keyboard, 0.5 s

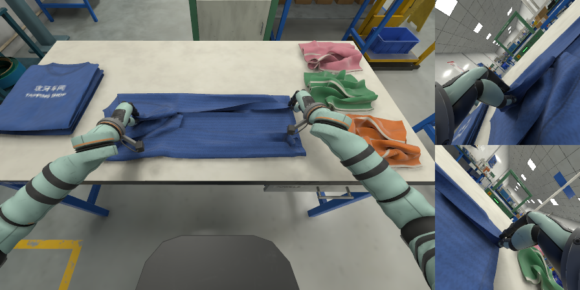R 258 468 438, -3 87 50, -4 -50 87, 0, tips 12 31 105, 18 43 106, 3 41 105. L -257 450 371, 0 87 50, 0 50 -87, 0, tips 11 -29 105, 14 -42 105, 2 -41 106. Base. Head 0 49. Camera 1302, 0 86 51, 100 0 0

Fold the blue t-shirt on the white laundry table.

R> f2 s6 L> d1 f3 s12
